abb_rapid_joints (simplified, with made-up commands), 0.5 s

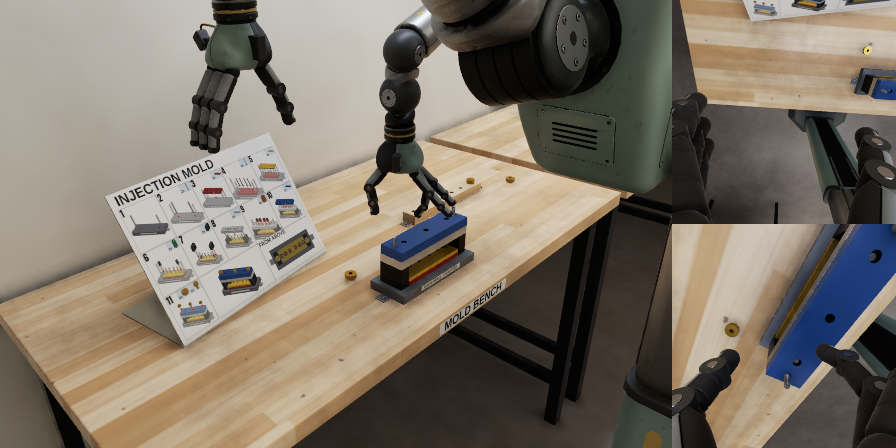R joints 102 7 -117 104 -62 6 -29, 441 6 158, -2 1 -100, -83 -56 1, 70, tips 0 -50 145, 23 103 129, 0 37 147, -23 99 132. L joints -16 136 23 119 -65 37 -126, 438 350 413, 0 0 -100, 0 -100 0, 126, tips 0 76 145, 23 -74 147, 0 -74 147, -23 -74 147. Torso joints 877. Base. Camera -247 810 655, 66 -60 -45, -69 -73 -4
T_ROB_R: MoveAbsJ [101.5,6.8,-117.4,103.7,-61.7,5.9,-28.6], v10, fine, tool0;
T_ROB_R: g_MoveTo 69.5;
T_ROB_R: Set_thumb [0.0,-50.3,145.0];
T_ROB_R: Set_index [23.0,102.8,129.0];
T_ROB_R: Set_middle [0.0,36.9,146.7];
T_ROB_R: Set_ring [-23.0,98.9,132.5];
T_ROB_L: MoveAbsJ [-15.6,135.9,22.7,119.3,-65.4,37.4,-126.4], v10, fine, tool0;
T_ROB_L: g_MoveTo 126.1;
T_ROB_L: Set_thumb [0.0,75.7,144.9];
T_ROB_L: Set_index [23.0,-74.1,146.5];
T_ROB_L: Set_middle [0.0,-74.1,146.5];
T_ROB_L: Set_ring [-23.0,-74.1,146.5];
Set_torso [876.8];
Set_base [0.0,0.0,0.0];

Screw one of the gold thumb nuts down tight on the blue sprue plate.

T_ROB_R: MoveAbsJ [102.4,1.1,-120.0,96.0,-58.8,9.6,-50.9], v80, fine, tool0;
T_ROB_R: g_MoveTo 42.9;
T_ROB_R: Set_thumb [0.0,-33.1,145.1];
T_ROB_R: Set_index [23.0,102.2,129.1];
T_ROB_R: Set_middle [0.0,26.2,146.8];
T_ROB_R: Set_ring [-23.0,102.4,129.1];
Set_base [0.0,-0.2,0.0];
